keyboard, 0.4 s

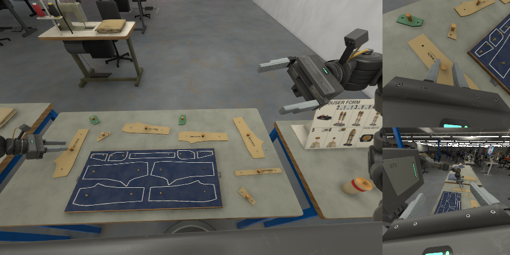R 189 204 281, -98 7 -21, -22 -25 94, 110. L -611 602 371, 57 68 46, 63 0 -78, 31. Base. Camera 660, 0 78 63, 100 0 0

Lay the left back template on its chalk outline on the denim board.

L> a3 f3
